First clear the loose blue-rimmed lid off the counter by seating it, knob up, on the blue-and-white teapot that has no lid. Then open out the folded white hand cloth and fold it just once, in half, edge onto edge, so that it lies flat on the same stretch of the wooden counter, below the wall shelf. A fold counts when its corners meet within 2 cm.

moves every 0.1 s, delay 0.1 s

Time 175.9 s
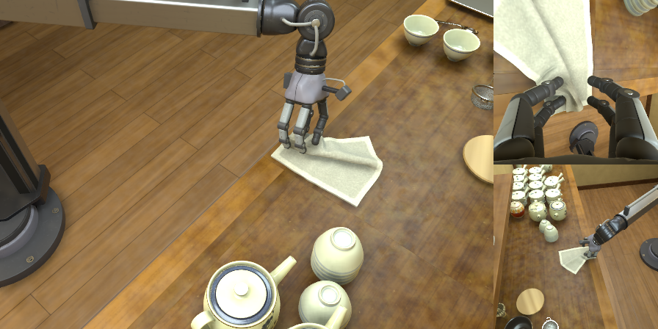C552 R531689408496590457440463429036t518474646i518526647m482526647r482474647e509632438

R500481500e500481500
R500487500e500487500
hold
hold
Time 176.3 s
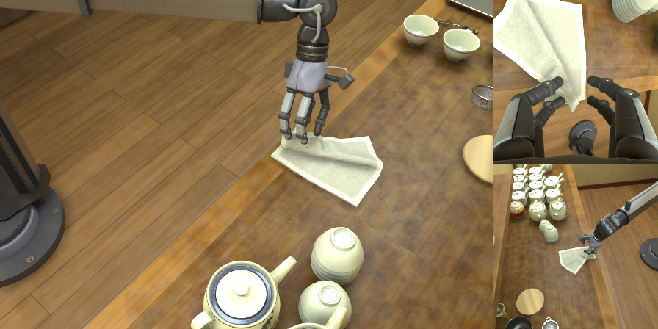C552 R531682408496590457440463429036t518474646i518526647m482526647r482474647e509626438

hold
hold
hold
R508501501501497497500
R516502503501493493500
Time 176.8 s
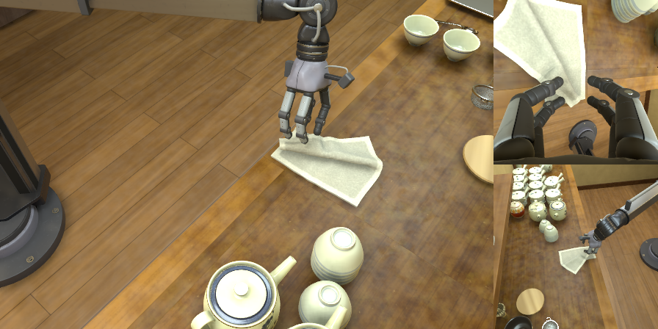C552 R532682408496590457440463429036t518474646i518526647m482526647r482474647e509627438

R524501504502490490500
R529500505503488488500
R532499504504488486500
R533498505504488486500
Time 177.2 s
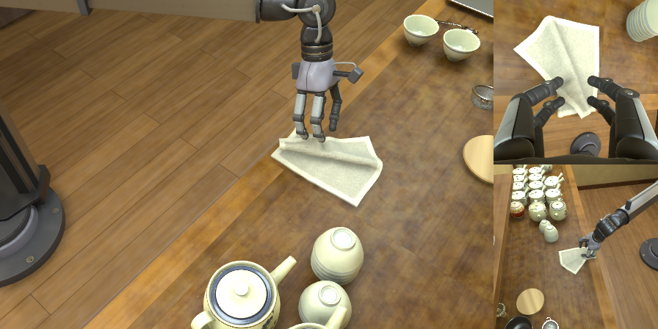C552 R543682410516591461447475419036t518474646i518526647m482526647r482474647e508627437

R535496505504487486500
R536494506504487487500
R538493505505487487500
R538491505505487487500
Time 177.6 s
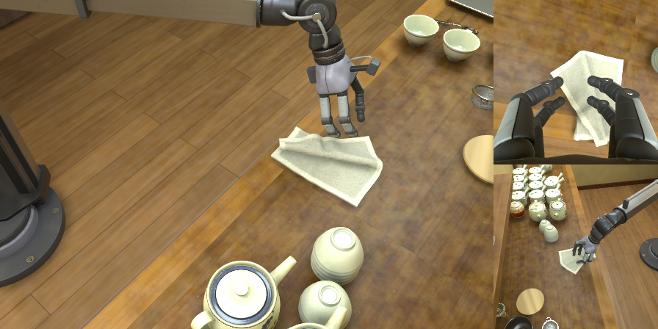C552 R559680413540588473460490409036t518474646i518526647m482526647r482474647e510627433

R531491504504489489500
R522493503502493492500
R513496501501496496500
hold
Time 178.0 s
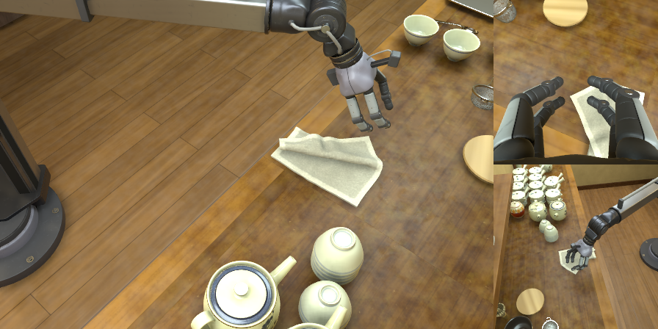C552 R571677415555582483472499404036t518474646i518526647m482526647r482474647e513627429

hold
hold
hold
hold
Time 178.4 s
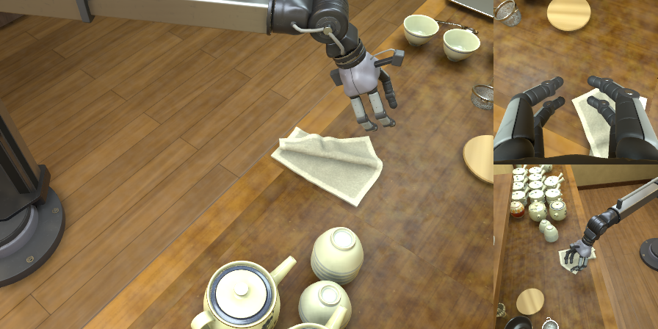C552 R572677415555582484473499404036t518474646i518526647m482526647r482474647e513627429

R500505500e499505500
R500513500e499513500
R500522500e500520500
R500526500e501522499
R500527500500500499500e502523499
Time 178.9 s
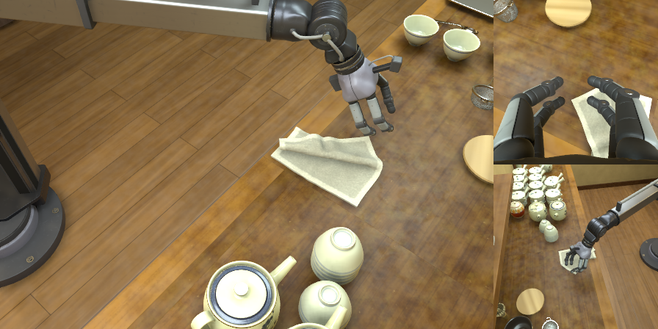C552 R572683415555582484473499404036t518474646i518526647m482526647r482474647e514634429

R500525500e501523499
R500521500e498522501
R500512500e498513501
hold
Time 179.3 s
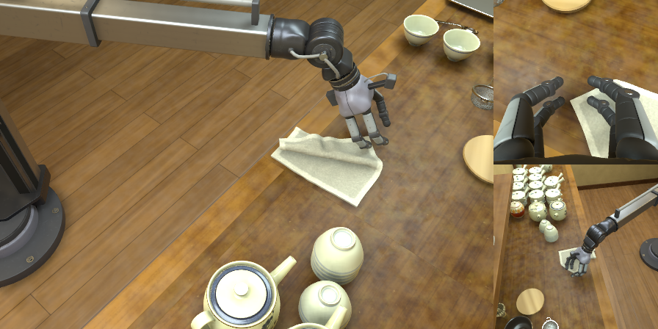C552 R572693415555582484473500404036t518474646i518526647m482526647r482474647e513643429

hold
hold
hold
R500500499t500503500i500496500m500496500r500504500
R499500498t500504500i500495500m500495500r500505500
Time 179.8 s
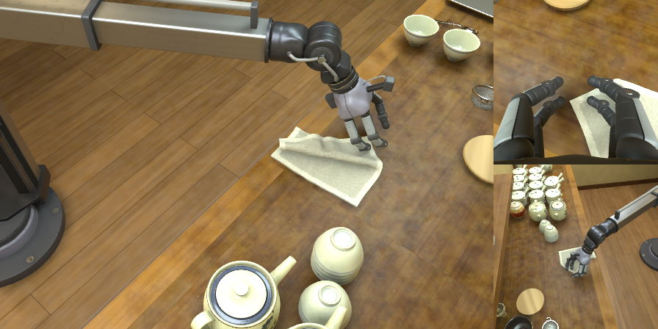C552 R572693415555582484473500404036t518474646i518526647m482526647r482474647e513642429

R499500498i500495500m500495500r500505500
R499500498t500504501i500495500m500495500r500505500
R500500498t500504501i500495500m500495500r500505500
R500500498t500504500i500495500m500495500r500505500
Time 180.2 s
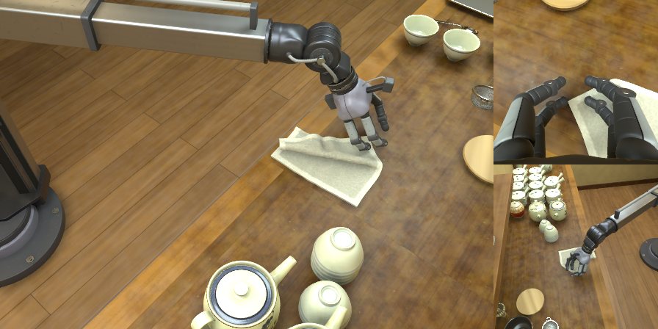C552 R571693414555582484473500404025t518479647i518520647m482520647r482480647e513642428

R500500498t500506500i500495500m500495500r500506500
R499500498t500506500i500495500m500495500r500506500
R499500498t500505500i500495500m500495500r500506500
R499500498t500506500i500495500m500495500r500506500
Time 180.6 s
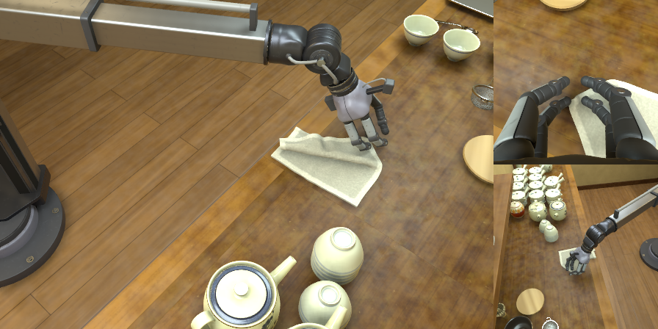C552 R571693413555582484473500404012t518486647i518514647m482515647r482486647e512642427

R500500498t500506500i500495500m500495500r500506500
R500500498t500505500i500494500m500495500r500506500
Rt500506500i500494500m500495500r500506500
Rt500506500i500494500m500494500r500507499
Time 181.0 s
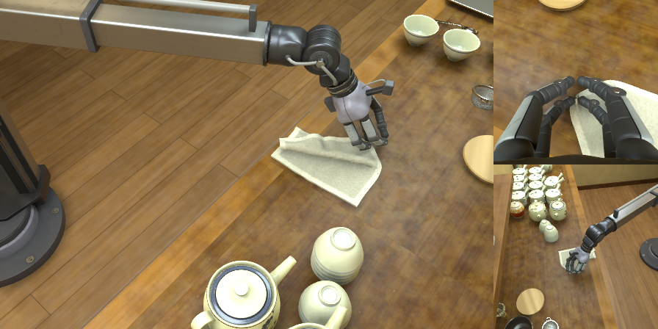C552 R571693413555582484473500404000t518493647i518508647m482511647r482491648e512642427

Rt500506500i500494500m500493500r500508499
Rt500506499i500493499m500492499r500504498
Rt500509495i500486494m500486494r500515493
Rt500519489i500472484m500472485r500530484
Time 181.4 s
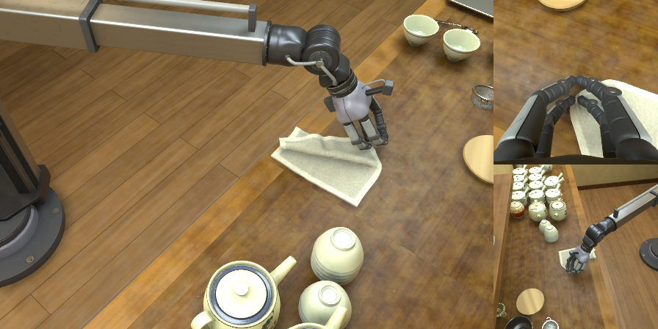C552 R571693412555582484473499404000t518496648i518507649m482509648r482491649e512642427

Rt500528482i500461472m500461473r500542472
Rt500530481i500458469m500458470r500544468
Rt500529481
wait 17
R500498500e500497500
R500491500e500490500
R500483500e500483500
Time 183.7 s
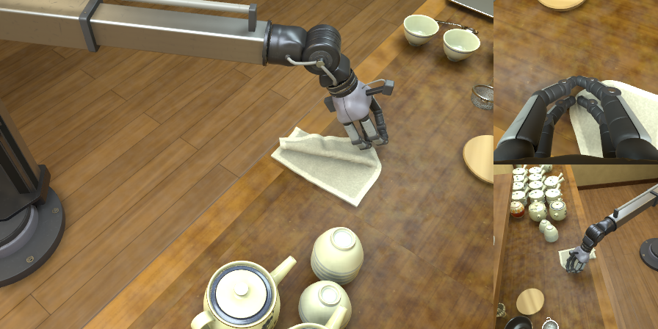C552 R571691412555582484473500404000t518497647i518506648m482509648r482493648e512641427

R500480500e501480500
R500485500e501484500
R501494500e501493500
hold
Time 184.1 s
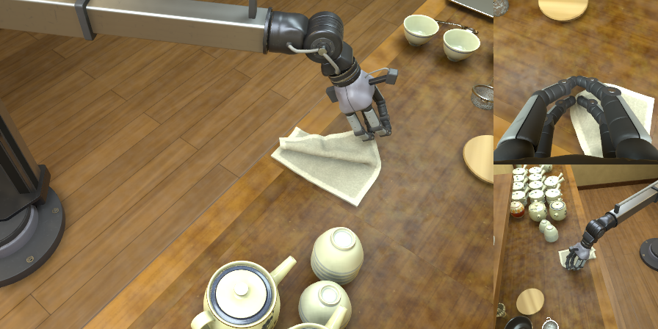C552 R571685412555582484473500404000t518497647i518506648m482509648r482493648e512635427

hold
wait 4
R499499500499500500500
R498497497496500499500
R497493493491500498500
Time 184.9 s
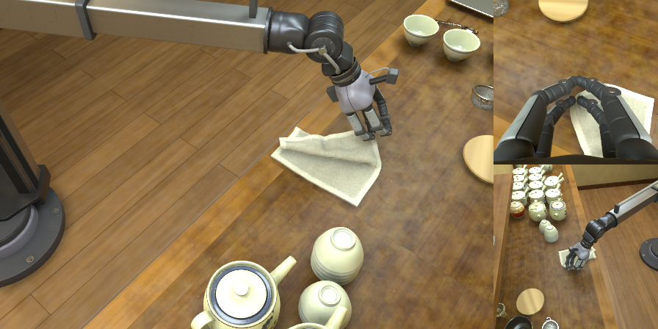C552 R571685412556581483473498404000t518497647i518506648m482509648r482493648e512635427

R494490487487499498500
R492488481484499498500
R491489476484499499500
R491492473487499500500
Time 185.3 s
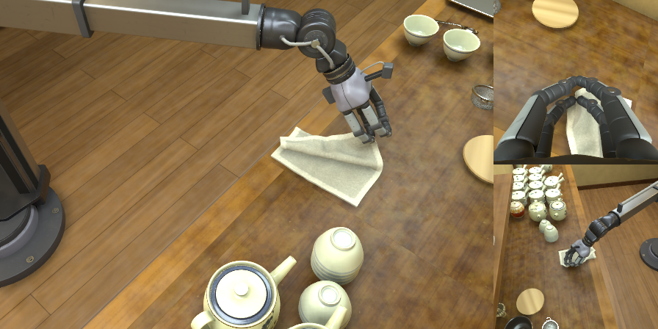C552 R568681405558575468473480406000t518497647i518506648m482509648r482493648e507635429

R491496471
R491500470500500500500
R491504470506501500500
R492508470510501501500
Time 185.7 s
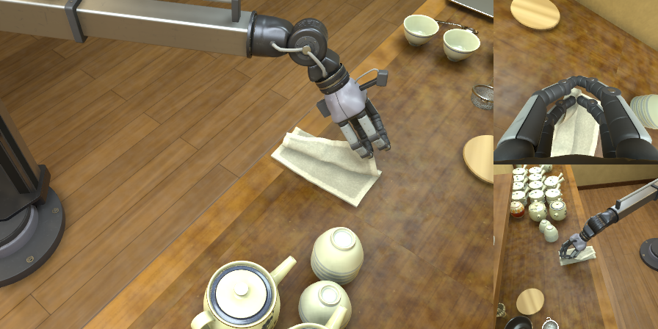C552 R565680393559572464474474407000t518497647i518506648m482509648r482493648e504635418

R493511472514501502500
R494511476516501502500
R496509482515501502500
R498506489511500502500
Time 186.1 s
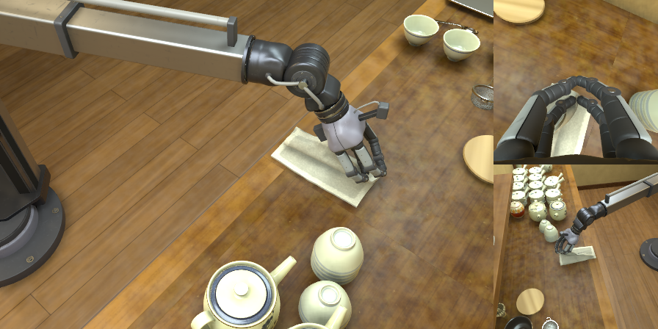C552 R562684382556580478473493404000t518497647i518506648m482509648r482493648e503635401

R499504495
R500501499502500501500
hold
hold
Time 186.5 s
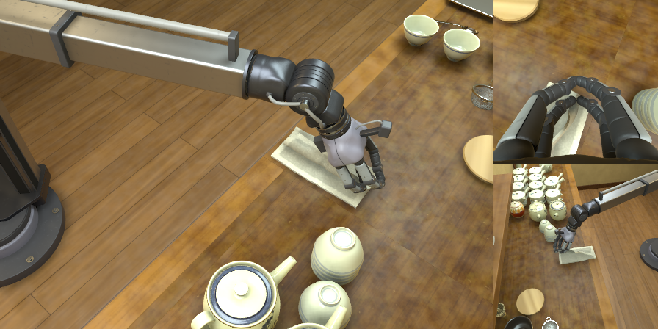C552 R562685380555582485473500404000t518497647i518506648m482509648r482493648e504635397

hold
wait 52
R499502498500500502500
R498503496501500503500
R498504495501500503500
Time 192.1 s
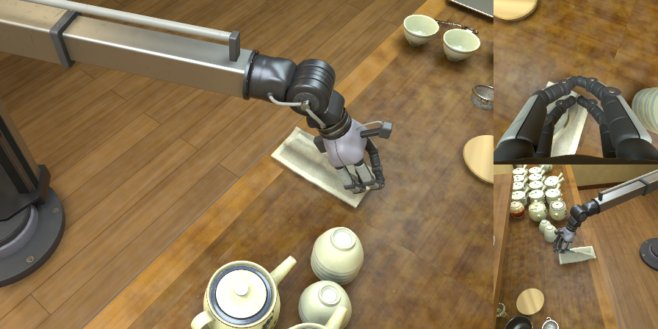C552 R561686379553583485473500404000t518497647i518506648m482509648r482493648e505635396

R498503496501500503500i500459470m500459471r500543469
R499502497t500518488i500470480m500469480r500532479
Rt500498496i500494493m500492493r500507493
Rt500484499i500512498m500510498r500489498
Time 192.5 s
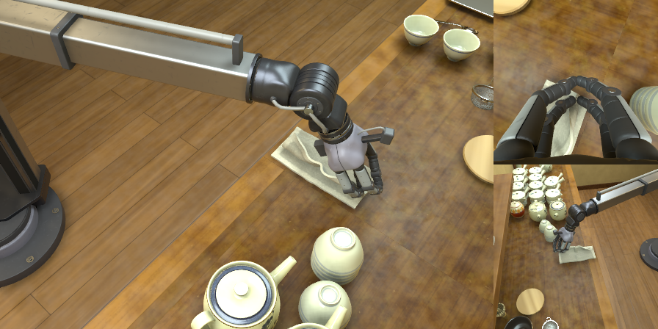C552 R561687378551585486473500404000t518496646i518506647m482509647r482492648e506635394

Rt500483500i500515499m500513499r500486498
Rt500487502i500514502m500514501r500485500
Rm500508501r500492501
Rm500502501r500498501
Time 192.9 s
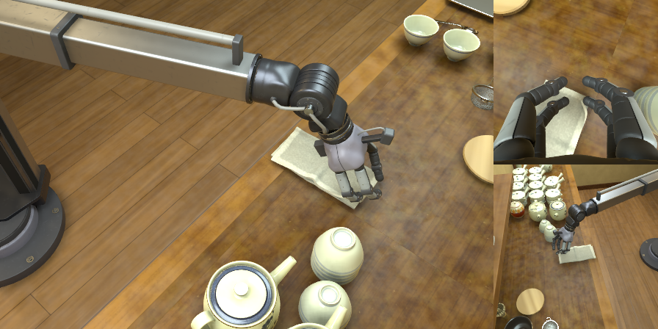C552 R561687378551585486473500404024t518479647i518520647m482522646r482478646e506635394

Rm500499500
R499500499i500501500
R499500498
R499500496500500501500
R498501494
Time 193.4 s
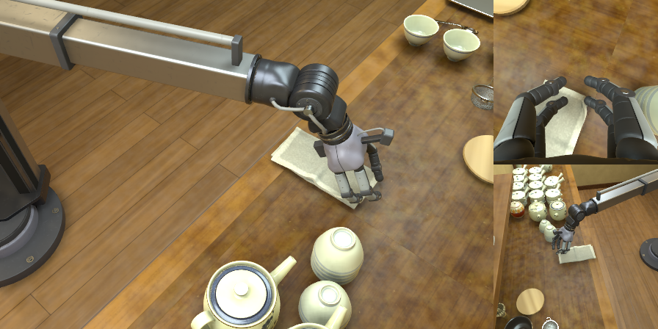C552 R560687377550585486473500404026t518479647i518521647m482521647r482479647e505635394

R498501492
R498501492
R498499493
R498499495500500499500
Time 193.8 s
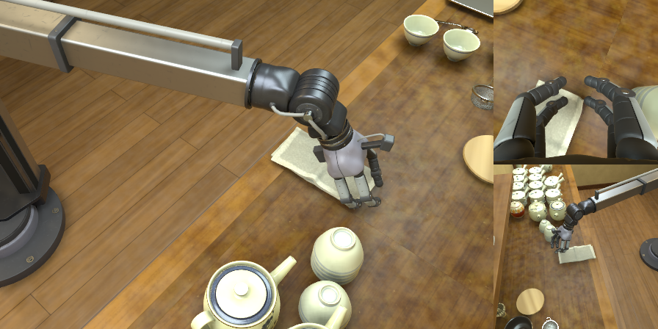C552 R559687374550585486473500404026t518479647i518521647m482521647r482479647e505635391

R498499497
hold
hold
hold
R501497500
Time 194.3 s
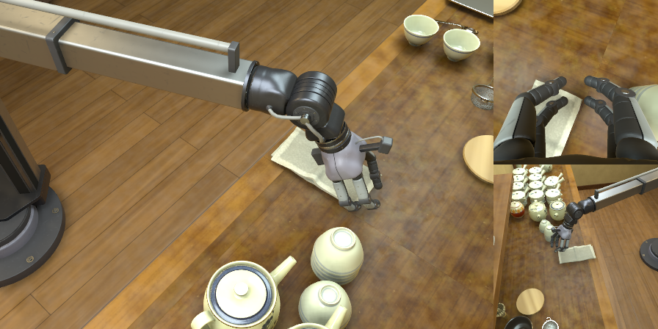C552 R559687373551585486473500404026t518479647i518521647m482521647r482479647e504635390

R501491500e501491500
R500483500e500483501
R499478500e499479501
R500478500e500478500
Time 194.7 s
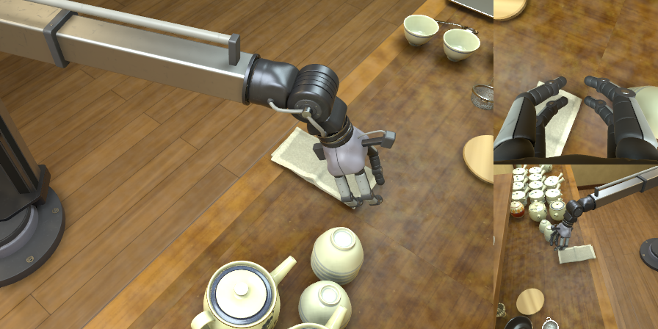C552 R559681373551585486473500404026t518479647i518521647m482521647r482479647e504629390

R500484500e500484500
hold
hold
hold
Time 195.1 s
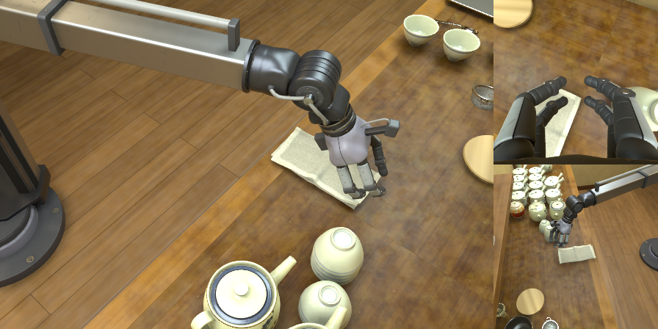C552 R559677373551585486473500404026t518479647i518521647m482521647r482479647e504625390

hold
hold
R500498500
R500492500e500492500
R500485500e500485500
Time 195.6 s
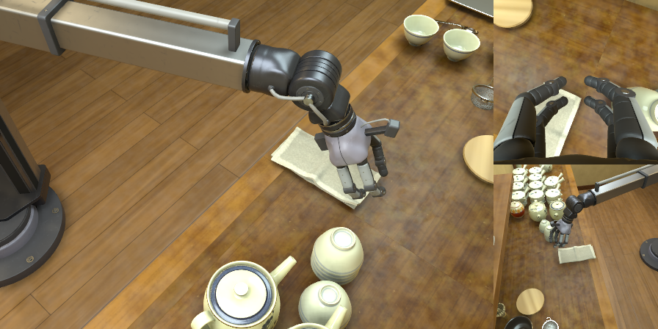C552 R559676373551585486473500404026t518479647i518521647m482521647r482479647e504624390

R500478500e499480501
R500472500e497478501
R500470500e496477502
R500472500e498478501
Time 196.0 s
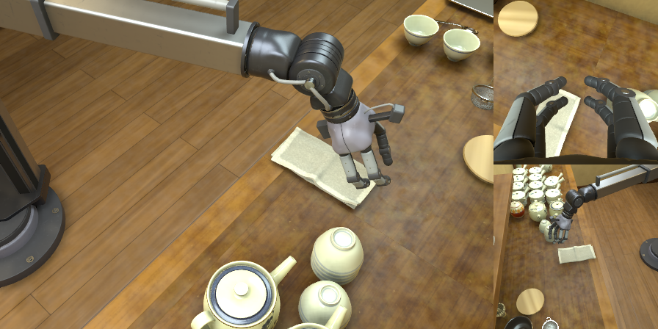C552 R559666373552584485473500404026t518479647i518521647m482521647r482479647e503614390

R500473500e499478501
R500475500e500478500
R500474500e499478501
R500474500e500478501
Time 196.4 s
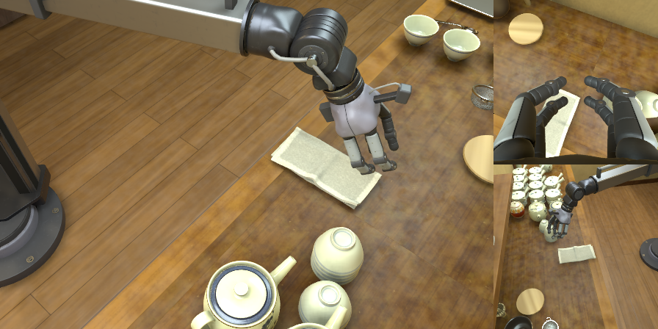C552 R559656373552584485473500404026t518479647i518521647m482521647r482479647e503604390

R500474500e499478501
R500474500e500477500
R500478500e502477500
R500485500e503483499
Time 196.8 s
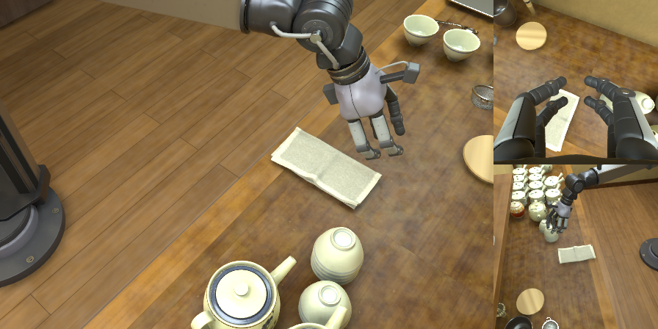C552 R559646373551585485473500404026t518479647i518521647m482521647r482479647e504594390

hold
hold
R500501501
R501497505502501496500
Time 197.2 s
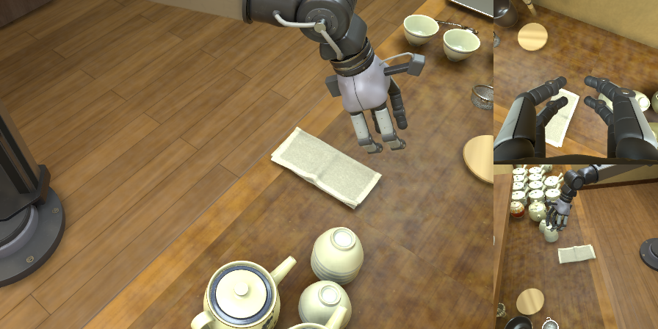C552 R559645373551585486473500404026t518479647i518521647m482521647r482479647e504592390

R501493510504501493500
R501491512504500491500
R501490512504500491500
R501494507
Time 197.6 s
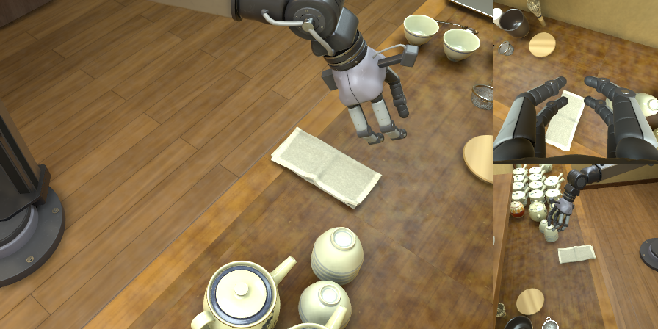C552 R560641378560579490473509404026t518479647i518521647m482521647r482479647e499592392

R500498502501500498500
hold
hold
R500501500
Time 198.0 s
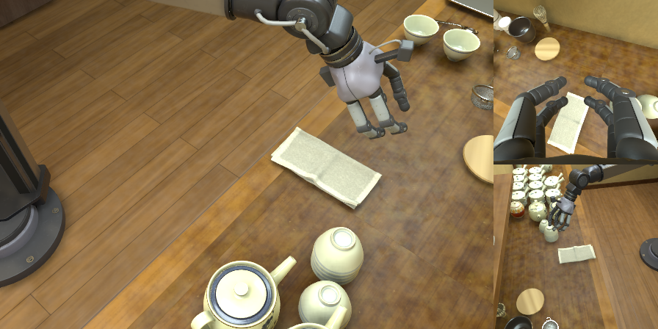C552 R560641379562578491473510404026t518479647i518521647m482521647r482479647e498592392

R500505500e501505500
R501511500e501511500
R500517500e501517500
R500523500e501521500
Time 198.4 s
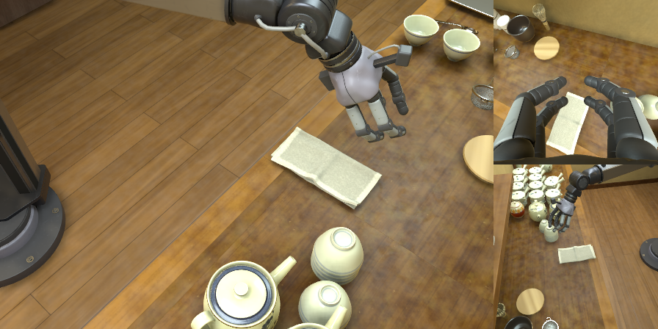C552 R560645379562578491473510404026t518479647i518521647m482521647r482479647e498597392

R500527500e503522499
R500529500e504523499
R500528500e503522499
R500527500e502522500
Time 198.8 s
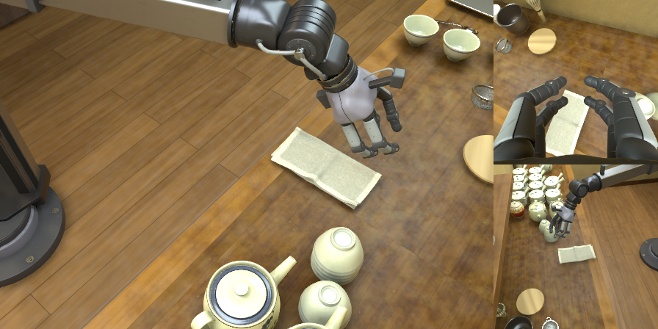C552 R560656379560579491473510404026t518479647i518521647m482521647r482479647e499607392

R500527500e501523500
R500526500e501522500
R500526500e501522500
R500527500e501522500
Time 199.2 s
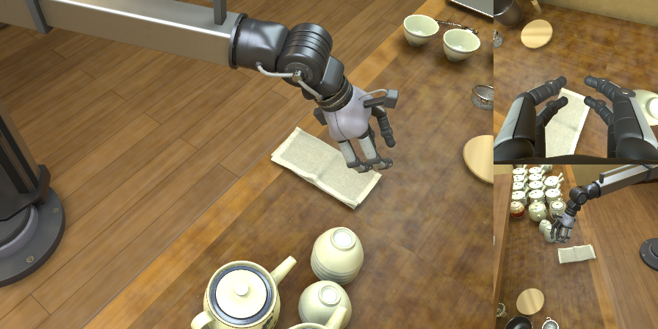C552 R560665379560579491473510404026t518479647i518521647m482521647r482479647e499617392

R500527500e501523500
R500526500e501522500
R500526500e500522500
R500527500e501522500
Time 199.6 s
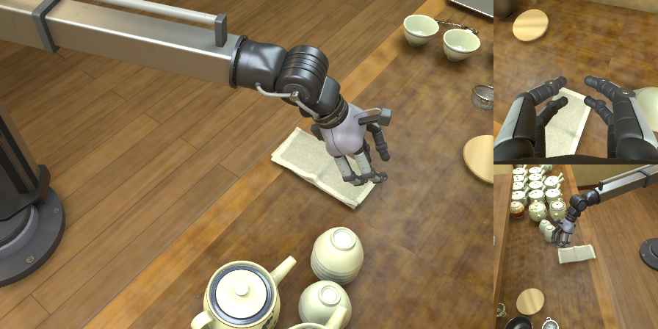C552 R560676379560579491473510404026t518479647i518521647m482521647r482479647e499627392

R500526500e501522500
R500525500e500522500
R500523500e499522500
R500519500e497521500
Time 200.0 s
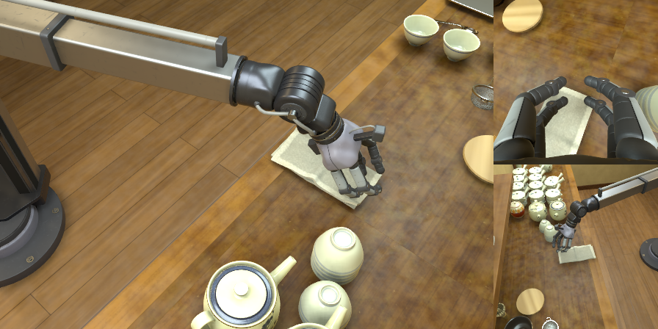C552 R560685379561579491473510404026t518479647i518521647m482521647r482479647e499637392

R500512500e498514500
R500504500
R500500500
hold
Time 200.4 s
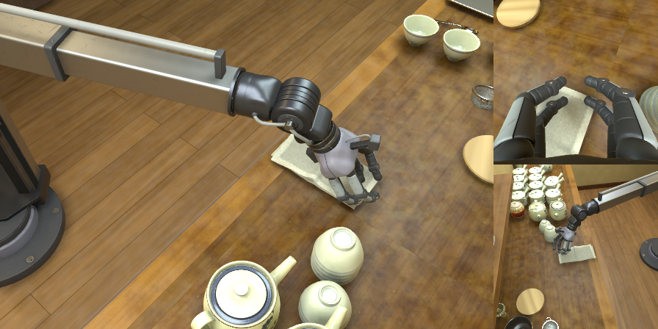C552 R560688379562578491473510404026t518479647i518521647m482521647r482479647e498640392

hold
R499504498501500502500
R498506496502500505500
R498507495502499506500
R498506496502499506500
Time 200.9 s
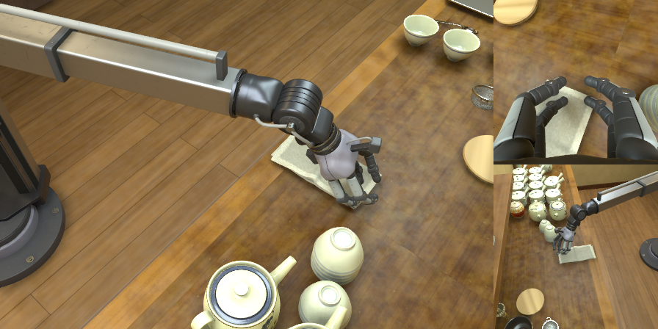C552 R559690378558581492472511404026t518479647i518521647m482521647r482479647e501640390

R499505497
R500502499
hold
hold
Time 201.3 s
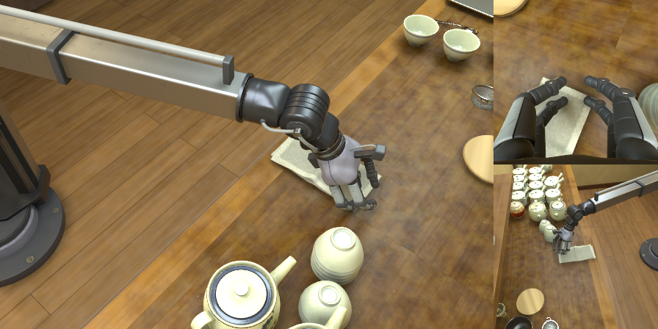C552 R559692377555583494473511404026t518479647i518521647m482520646r482479647e502640389

hold
R500499500m500501501
R500494500e500494500
R500488500e500488500
R500482500e500482500
R500476500e498479500
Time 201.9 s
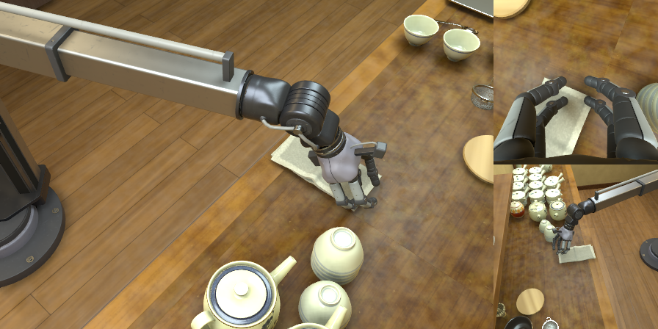C552 R559688377555584494473511404026t518479647i518521647m482521647r482479647e502636389

R500472500e496478501
R500470500e496477501
R500473500e498478500
R500474500e499478500
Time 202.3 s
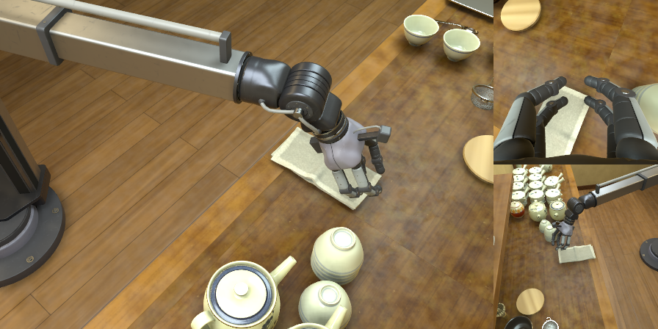C552 R559677377556582493473511404026t518479647i518521647m482521647r482479647e501626389

R500474500e500478500
R500473500e499478500
R500474500e500478500
R500474500e500478500
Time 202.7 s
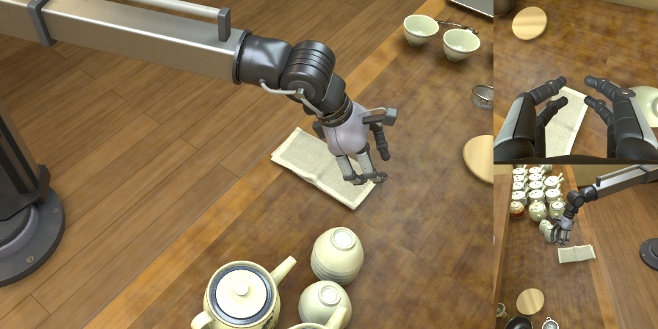C552 R559668377556582494473511404026t518479647i518521647m482521647r482479647e501616389

R500474500e500478500
R500474500e500478500
R500473500e499478500
R500474500e499478500
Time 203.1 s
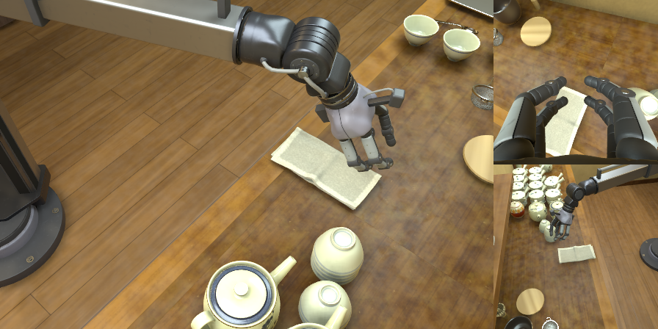C552 R559658377556582494473511404026t518479647i518521647m482521647r482479647e501606389

R500477500e502478500
R500482500e504480500
R500490500e503488500
hold
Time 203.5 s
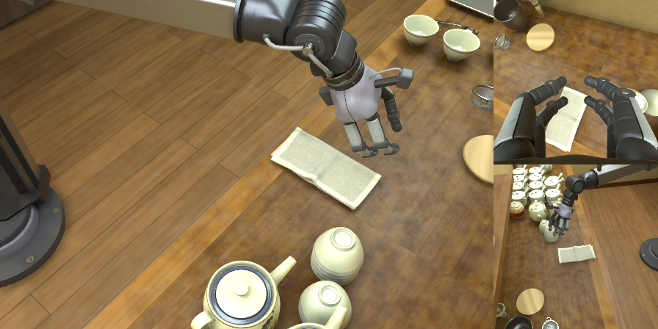C552 R559649377555583494473511404026t518479647i518521647m482521647r482479647e502598389

hold
hold
hold
hold
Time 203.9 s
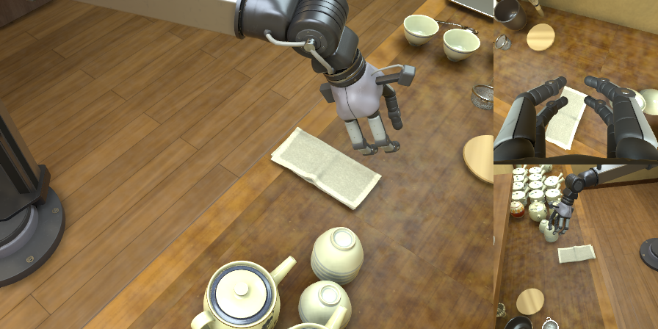C552 R559649377555584494473511404026t518479647i518521647m482521647r482479647e502598389

hold
hold
hold
hold
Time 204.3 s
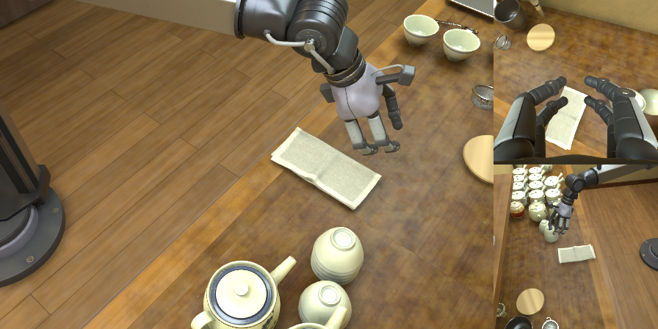C552 R559649377555584494473511404026t518479647i518521647m482521647r482479647e502598389

hold
hold
